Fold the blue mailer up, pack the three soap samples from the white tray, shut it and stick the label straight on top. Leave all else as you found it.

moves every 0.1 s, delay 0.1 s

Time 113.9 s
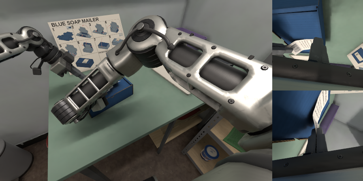C546 R472591342538535586461422549000e508529310 L444588353547587517469498595000e404534273 E480546

L536510513
L533511512
L528513510500499500500
L517515506
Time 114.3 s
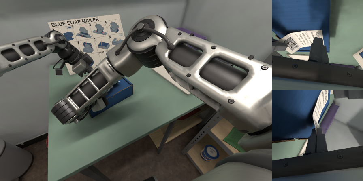C546 R472591342538535586461422549000e508529310 L458593358546587517468498595000e415537279 E480546

R500500500500500500512 L507514503
L501509501
L501507500
hold
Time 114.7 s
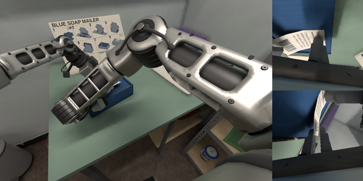C546 R472591342538535586461422549012e508529310 L460596359547587518468497595000e417538280 E480546

R500500501500500500512
hold
R501500500
R505500495
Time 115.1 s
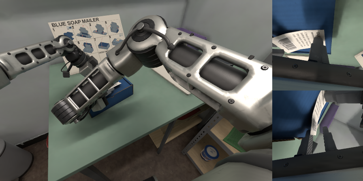C546 R472590342538535586461422549024e508529310 L460596359546587518468497595000e417538280 E480546

R509499489
R511498487
R511498488
R507500493
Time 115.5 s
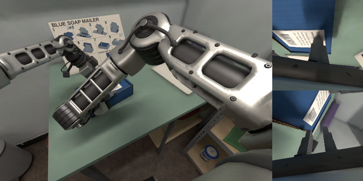C546 R477589336537535586461422549024e510528312 L460596359546587518468497595000e417538280 E480546

hold
R500501500
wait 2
R500500501
R501498504495495503497
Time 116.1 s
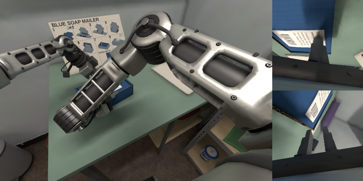C546 R477590336538535586461422549024e510528312 L460596359546587518468497595000e417538280 E480546

R502494509487486508500
R502492513482480513496 L499502499
R499492514480478514500 L496493497
R494494514480477514493 L490487490500496500525
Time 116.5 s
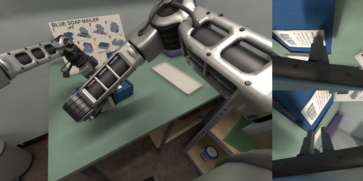C546 R477587340508559581459428556017e530517319 L460595358546587518468498595000e415537279 E480546

R489496513480477514500 L484486478502490498500
R486498514480477513490 L481492469502487497540
R484500515479477513500 L481497466502486496525
R487500513484482511500 L481498466502485496532e461485463
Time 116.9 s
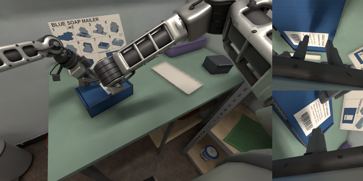C546 R473585345475576560453436561000e555516322 L453591349545585527454497589050e397532267 E480546

R494500507493491506500 L481498465502485496500
R494502507497498501500 L486502472501489497518
R486506516496500497500 L494509486500495498500
R481510524494500496500 L499514497500499499507
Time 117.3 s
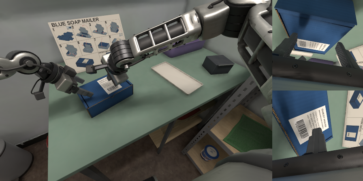C546 R468586351463581546450441563000e556517322 L446592336543582538438497578093e386528256 E480546

R480512526495500496500 L500516500
R482513523497500497500 L499514500
R484515520 L499512499
R489517514 L499512499
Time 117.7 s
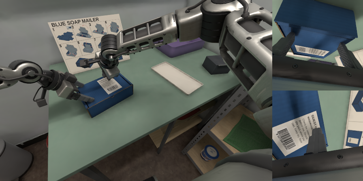C546 R460592361467585542447447566000e545523323 L446596336544581539438497578100e386531256 E480546

R495518507 L499513499
R502514499500500500500
R508507491
R512506485e512493500 L499513499498500502500
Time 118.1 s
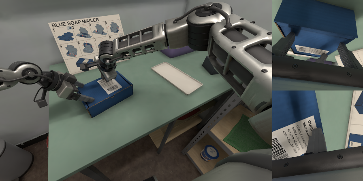C546 R459596362466584542447446566000e544525324 L446596336545581539438497578100e386531256 E480546

R514506483
R514506483
R514506483
R515506483
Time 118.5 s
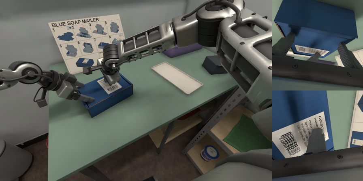C546 R464596356466584543448445565000e549522324 L446596336545581539438497578100e386531256 E480546

R515506483
R515506483
R514506482
R514506482
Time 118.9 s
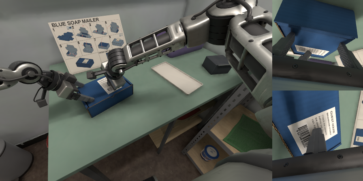C546 R470596349466584543448445565000e554522323 L446596336545581539438497578100e386531256 E480546

R514506483
R513498486 L499509499
R511485492497500498500 L498502498
R512475509497500498515 L497494497
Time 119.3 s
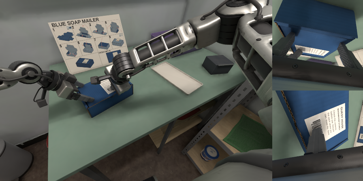C546 R474595343467585542447447566000e560519322 L446596336544581538438497578100e386531256 E480546

R519477526494500495500 L496485496
R526482539492501493524 L492478494
R528484543491500493500 L486476489
R528485544491500493515 L481477485
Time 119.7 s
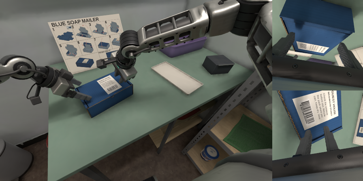C546 R485585357474591532443459572030e566515320 L442588333543582538438497578100e383527251 E480546

R529486544491500492500 L479477483
R529487544491500492515 L478478483
R528486544491499493500 L478478482
R522489533493499495500 L483483486
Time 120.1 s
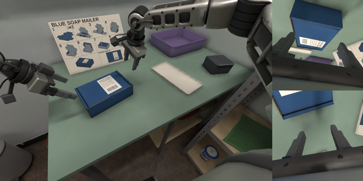C546 R496580374484596520440474576060e562517321 L434579326543582538438497578100e378524240 E480546

R511495516497500497500 L492492494
hold
hold
hold
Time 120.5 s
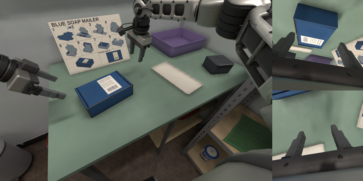C546 R500577381487598516439480577060e559518322 L431576324543582538438497578100e377524237 E480546

hold
hold
hold
hold
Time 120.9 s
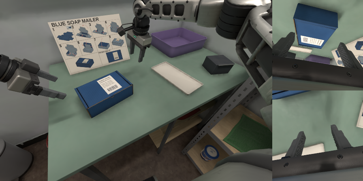C546 R500577381487598516439480577060e559518322 L431576324543582538438497578100e377524237 E480546

hold
hold
hold
hold
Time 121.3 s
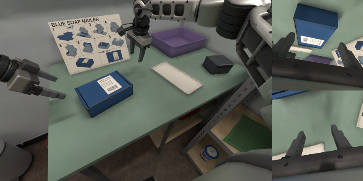C546 R500577381487598516439479577060e559518322 L431576324543582538438497578100e377524238 E480546

done
